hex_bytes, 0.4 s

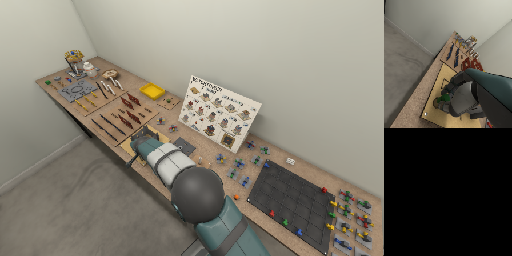R -268 692 397, 0 100 2, -65 -2 76, 12, tips 16 31 124, 24 58 125, 6 58 125. Base. Head 52 50. Camera 732, 0 77 64, 100 0 0

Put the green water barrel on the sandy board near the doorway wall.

8007EB84E800800800FFF7F380380A8008008007FB7F27F3800800800800800
